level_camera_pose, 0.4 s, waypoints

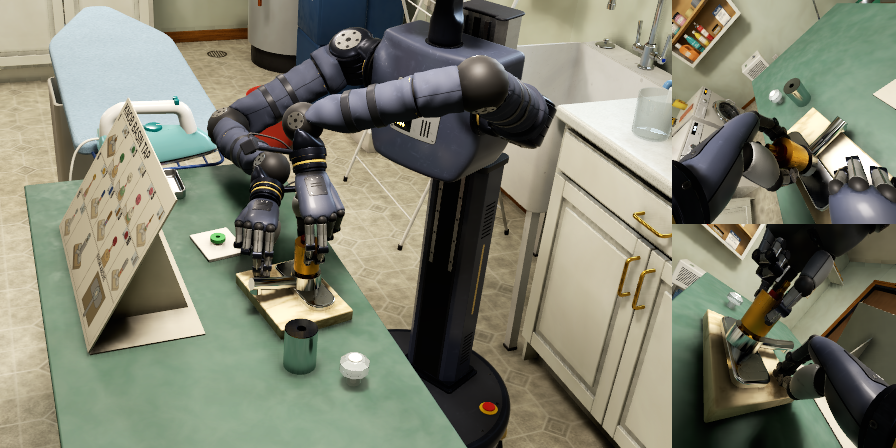R -79 884 1351, -5 85 -52, -7 -53 -85, 0, tips 16 48 121, 24 51 126, 6 51 125, -10 41 63, -21 40 57. L 2 814 1318, 0 100 0, -34 0 94, 39, tips 14 -18 124, 23 -72 125, 6 -72 125, -10 -43 56, -22 -42 51. Camera 919, 3 50 87, 100 -6 0
R480721588495585448493447415000t500500500i500500500m500500500r500500500l500500500 L500703579500600500466500594039t500500500i500500500m500500500r500500500l500500500

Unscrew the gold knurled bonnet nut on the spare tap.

R480725588495587450492450414000t501499500i498494498m499493498r500500499 L500704579500600500406500533024t502486498i499505499m500504499
